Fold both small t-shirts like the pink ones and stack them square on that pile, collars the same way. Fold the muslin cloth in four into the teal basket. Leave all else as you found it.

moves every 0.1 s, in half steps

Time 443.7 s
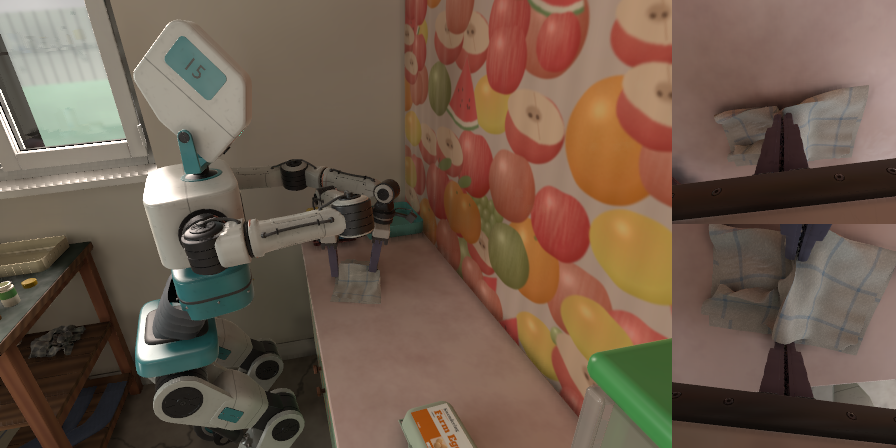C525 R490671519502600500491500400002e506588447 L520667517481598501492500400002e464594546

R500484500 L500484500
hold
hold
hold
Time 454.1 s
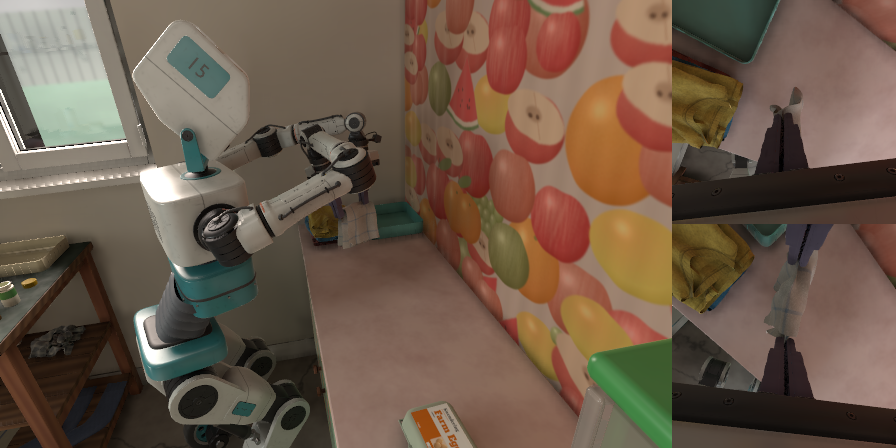C525 R498628537523597505573487433002e509568463 L518627559506599487573487433002e441573575

R528496509499480490500 L512496521499480490500
R528496509497482491500 L512496521499480490500
R528494509497482491500 L511494523499480490500
R528494509499480490500 L511494523499480490500
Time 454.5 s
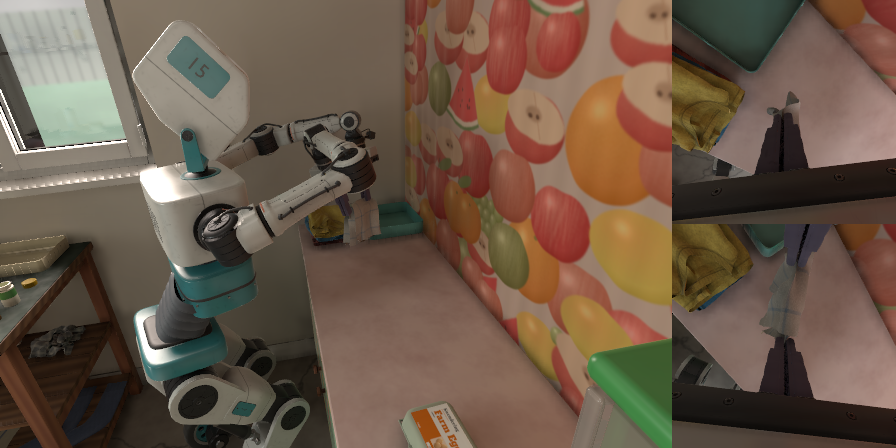C525 R504627539528596507581480445002e509567463 L521626564515598488582481446002e437573581

R528494509499480490500 L512496521499480490500
R527494510499480490500 L512496521499480490500
R527494510499480490500 L512496524499480490500
R527496510497480491500 L512494524499480490500
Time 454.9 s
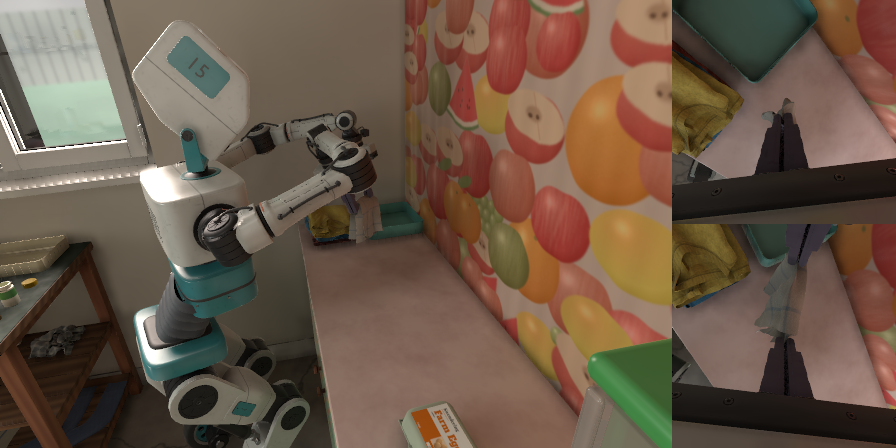C525 R510626541534594511587474459002e509567462 L523625569524596490587474459002e434573586

R529496519499482490500 L514496529500482489500
R529498527500484486500 L514500534502482487500
R531500532502484484500 L513502537502482484500
R529498533503482486500 L515500536502484484500e477496522
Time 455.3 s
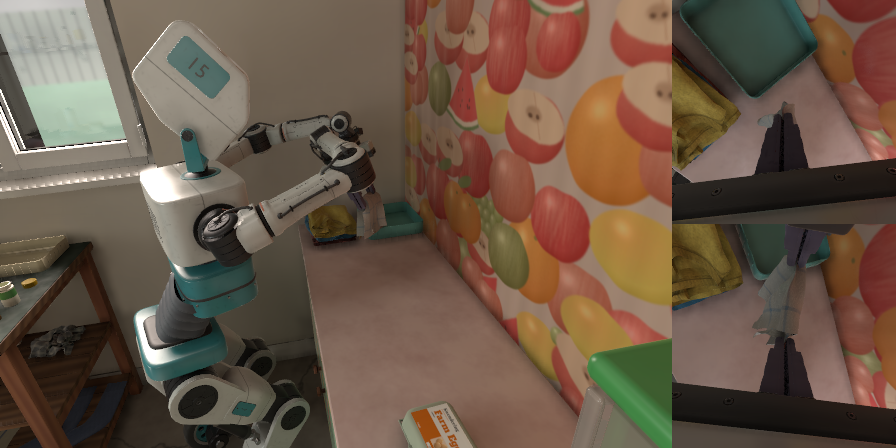C525 R517625548541590516589465470002e508567464 L526625577535593495589465471002e430574591

R529498533503482486500 L515498536503484486500
R529498533502484484500 L515498536503482486500
R529498533500484486500 L513498537503482486500
R529498533500484486500 L513500540503482486500
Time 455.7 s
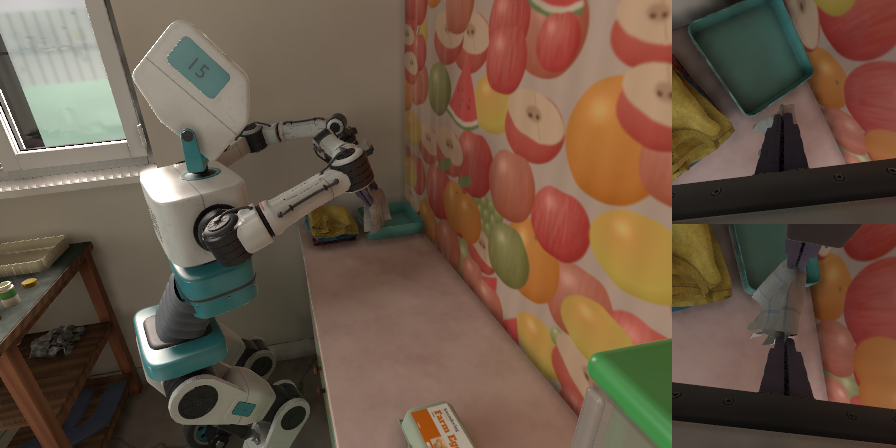C525 R523625555548585522588455482002e508568466 L530624585545589502588456482002e426573594

R531498532502484484500 L513498537503484486500
R529496533503484486500 L513498537502484484500
R528496534503482486500 L513498537502482484500
R528498534502482484500 L513500537503482486500
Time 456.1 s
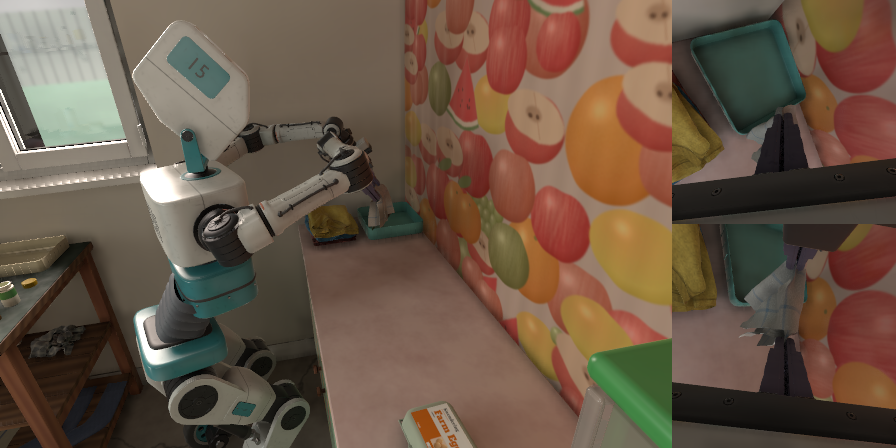C525 R530624562554579530584446492002e507569468 L533624593554583510584446492002e422574598

R529498533500484486500 L513500537503482486500
R529498533502484487500 L513500537503484486500
R529500536503486489500 L516500537502486487500e496500504
R529502539503490489500 L519502540503488489500
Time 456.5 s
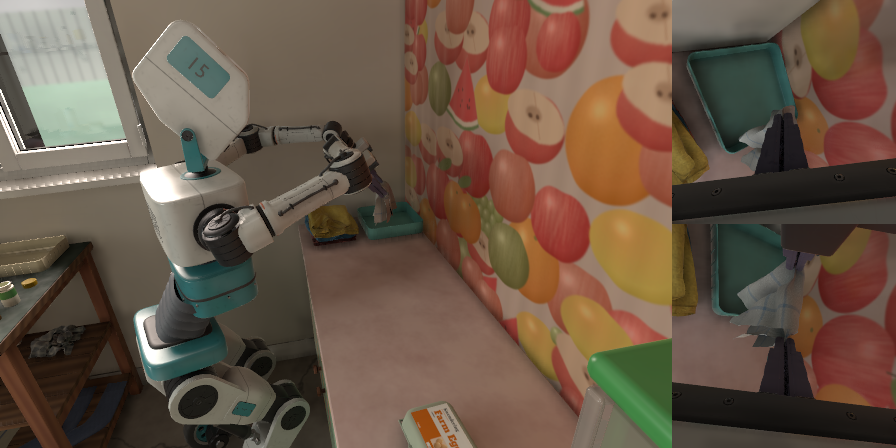C525 R537624570557573537579438501002e507571470 L536624601561577519579438501002e421575599

R529504542503490489500 L522502543504488490500
R527504543504490490500 L522506543504488490500
R529502542504490490500 L520504541504490490500
R529504542502490490500 L520504541504490490500
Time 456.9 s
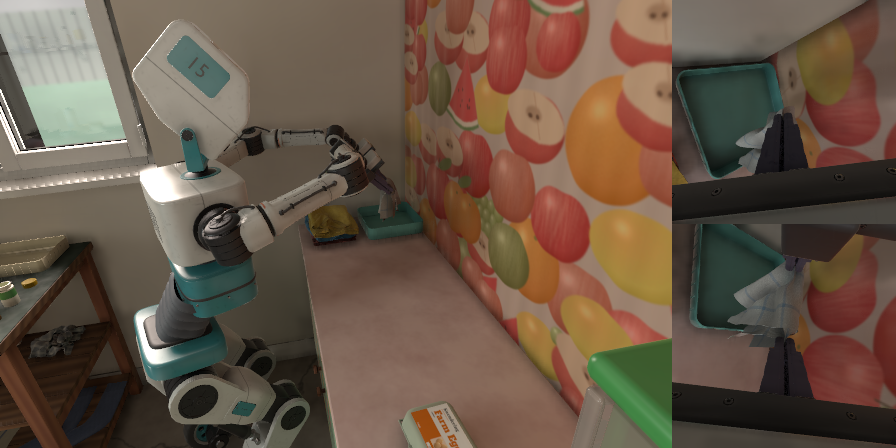C525 R543625580560568543573432505002e505574475 L541625611564572526574433505002e422577599

R529504542502492490500 L520504541504490490500
R528504540504492490500 L520502541504488490500
R528504540504490490500 L520502541504488490500
R529502542503490489500 L520504541504490490500
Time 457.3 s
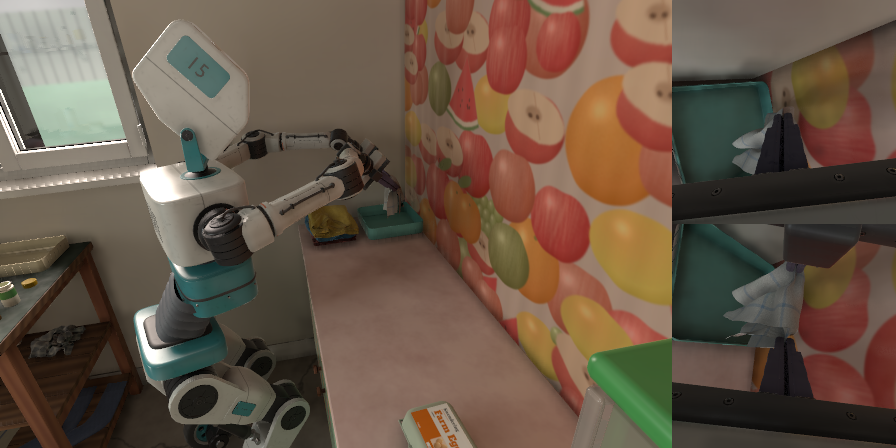C525 R550626589561563548568427509002e502578481 L545626620567567533568427509002e425580597

R529502542503490489500 L519504543503490489500
R525502540503492492500 L518504539503490489500
R515502524503494494500 L511502523503494494500
L504498507e506496494
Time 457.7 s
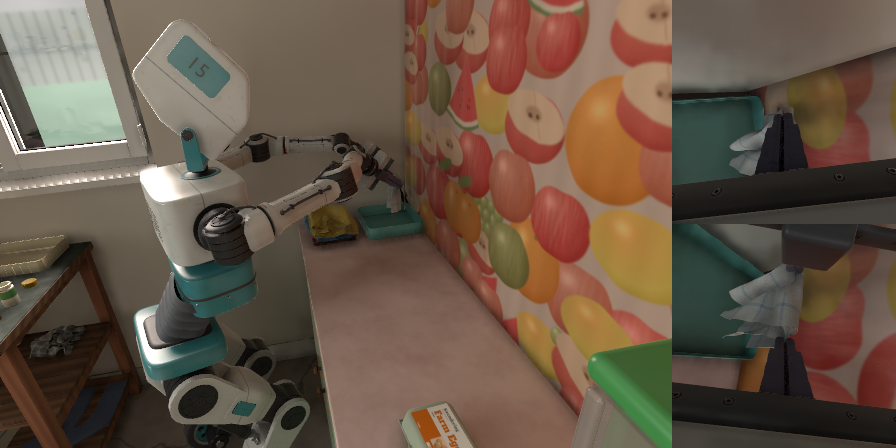C525 R554627596562558552563423511002e499582487 L548627626568562538564424511002e427583596

Le500492497
hold
hold
hold
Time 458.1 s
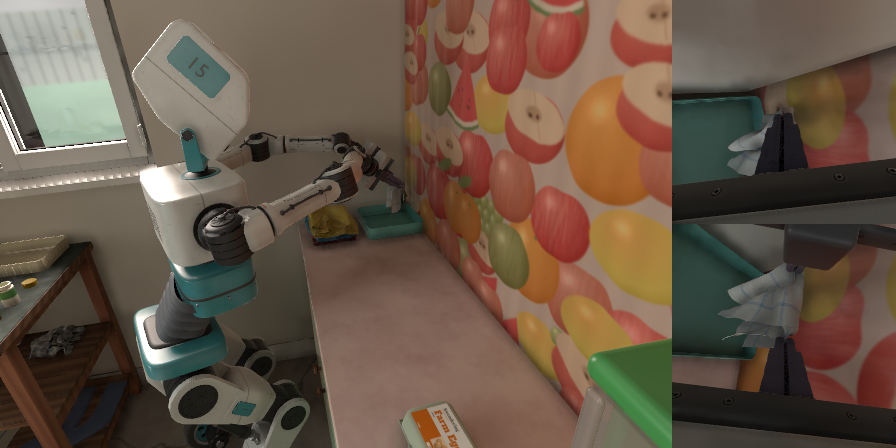C525 R554627596562558552563423511002e499582486 L548626626568562538563423511002e427582595

hold
hold
hold
hold
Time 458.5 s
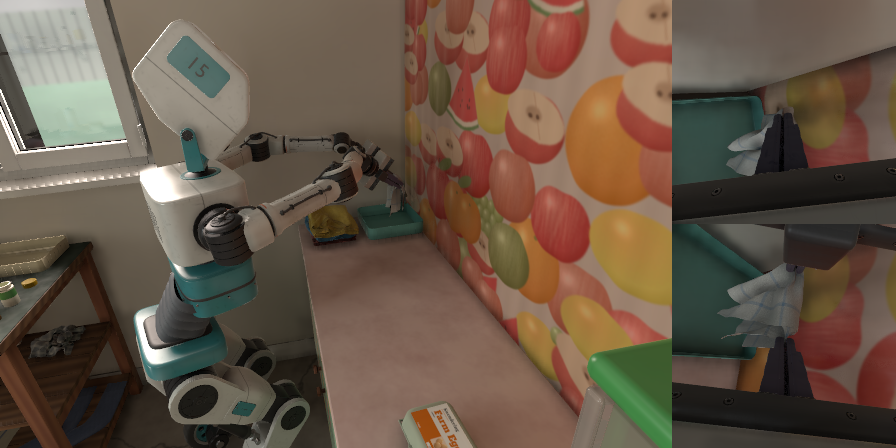C525 R554627596562558552563423511002e499582486 L548626626568562538564424511002e427582595

hold
hold
hold
hold
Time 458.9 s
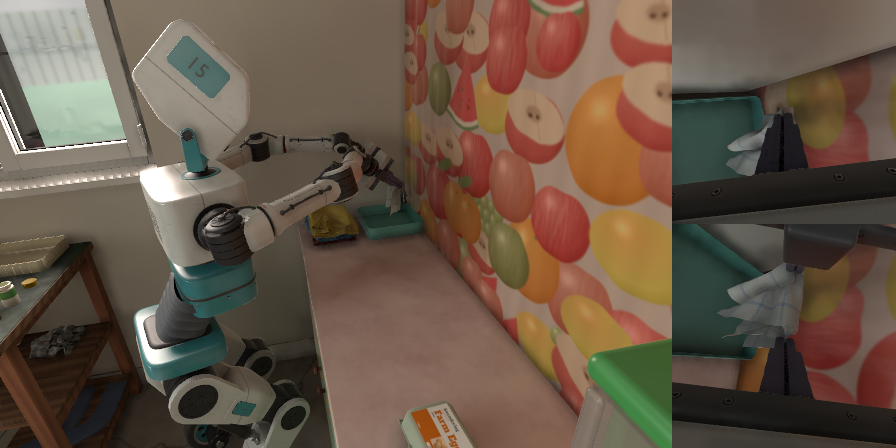C525 R554627596562558552563423511002e499582486 L548626626568562538564424511002e427582595

hold
hold
hold
hold
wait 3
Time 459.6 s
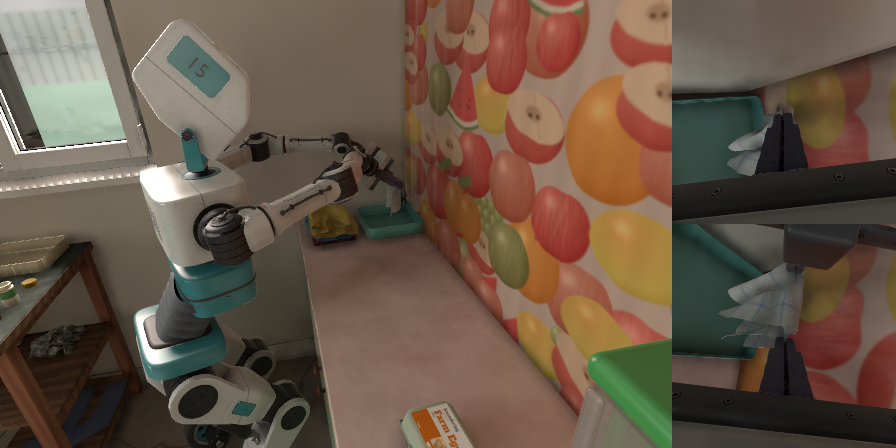C525 R554627596562558552563423511002e499582486 L548626626568562538564424511002e427582595

R510504502 L508506503
R520510503 L520510506500498497500
R524512502 L524512505
R523510503500502497500 L524512505500500497500
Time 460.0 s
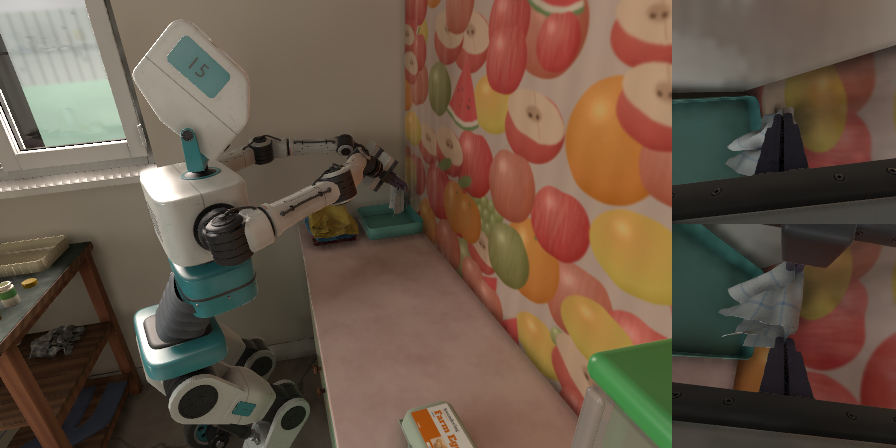C525 R558629596562558552563423511002e498584488 L552628627569562538563423511002e431584593

R521510505 L524510505501500496500
R521512505500500497500 L523510506
R525510503 L523512506
R523510503500500497500 L521512505500500497500
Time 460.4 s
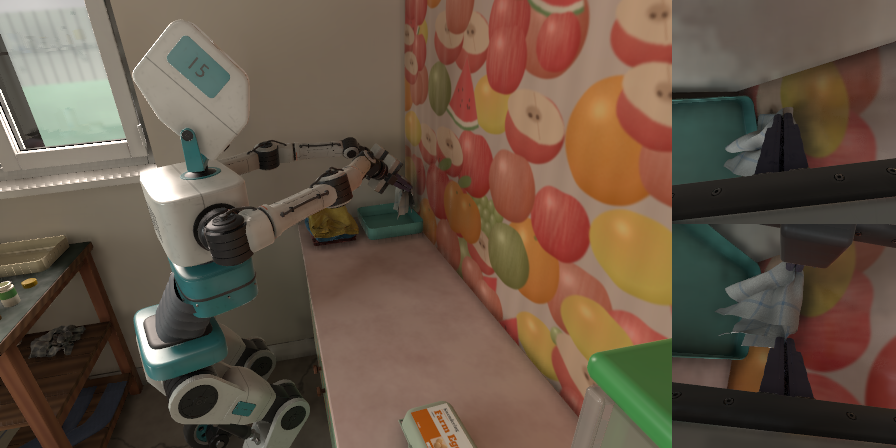C525 R563631597564557552561422511002e496588491 L557631628570560538561422511002e436588587

R517514503502500493500 L515514505502498493500
R513518502502500490500 L513516504503498492500
R510518502502500490500 L511520503502500490500
R510518502502500490500 L511520503502500490500
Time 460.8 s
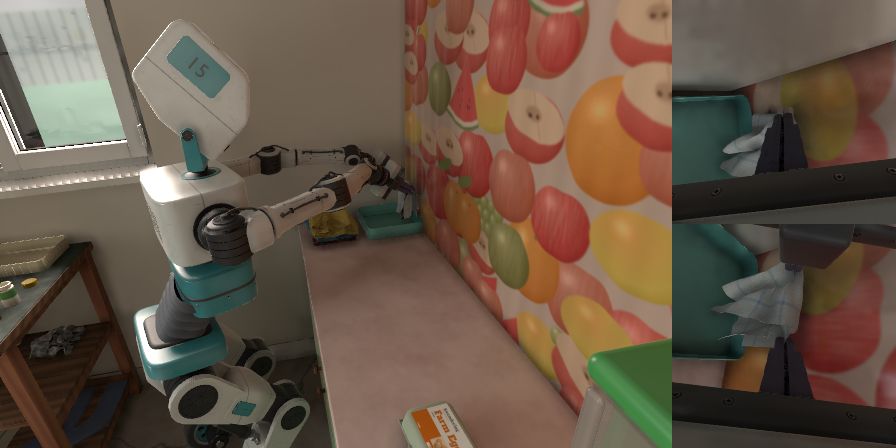C525 R566635598567552553556418510002e495591492 L560635629574555539556418510002e437592585

R510520502502500490500 L510518504502500490500
R510518502502500490500 L510518502502500493500
R506510500502500493500 L506512500501500496500
hold
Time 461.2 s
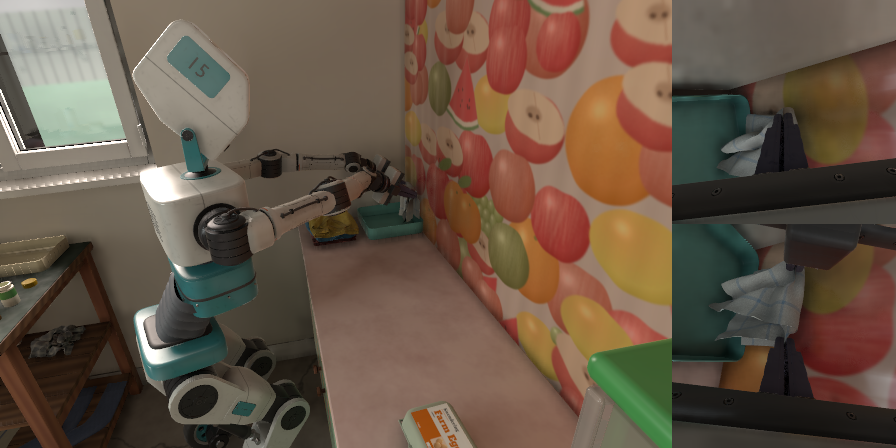C525 R567638598570547553551415509002e494594492 L562638629576551540552415509002e438595585

L500500500
hold
hold
hold
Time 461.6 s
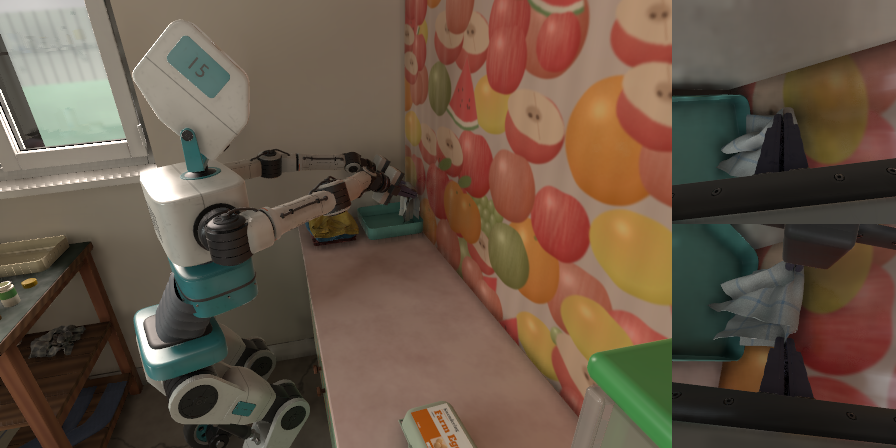C525 R567638598570547553551415509002e494594492 L562638629576551540552415509002e438595585

hold
R500500500
hold
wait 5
R493504498498500507500 L492502500498500507500
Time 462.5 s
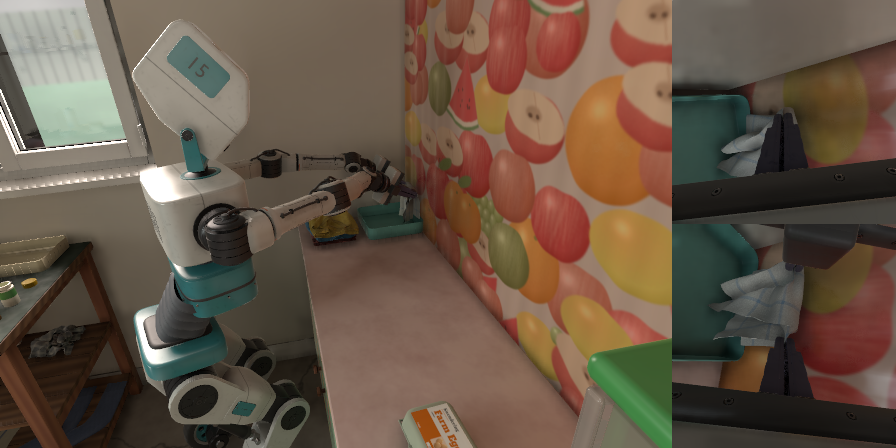C525 R567638598570547553551415509002e494594492 L562638629576551540552415509002e438595585

R483506497498500516500 L483506500497500514500
R480506494498500518500 L479506498497500514500
R479508495497500517500 L480508497498500516500
R480508497497500517500 L479508498497498517500
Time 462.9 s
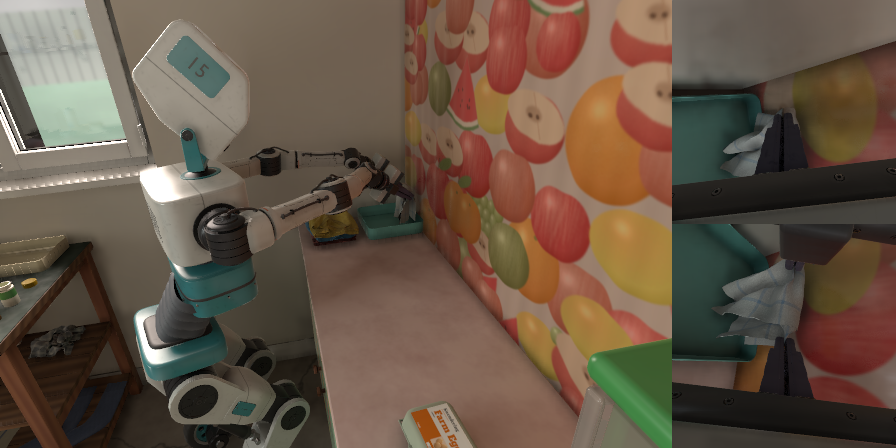C525 R563640597564557552561422510002e495593491 L558640628570560538561422511002e437593585

R480506497497500517500 L480506497497498517500
R479508495497500517500 L479508495497500514500
R477510497497498517500 L479512495497500514500
R477512497497498514500 L477514497497500514500
